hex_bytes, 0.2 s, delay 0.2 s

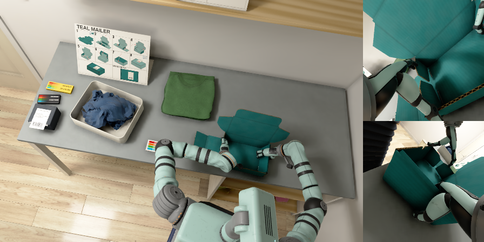R 520 1480 499, 0 100 0, -97 0 24, 38, tips 13 19 104, 18 71 106, 3 68 106. L 288 1433 503, 0 100 4, -8 4 -100, 81, tips 13 31 89, 18 -110 89, 3 -111 91. Base. Camera 1496, 5 90 43, 100 -5 0

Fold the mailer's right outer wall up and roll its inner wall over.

7F8813797800800800A2D8008008007FF7B97F78007CB7F680080080080080080001B800800800800800800800800800800800800
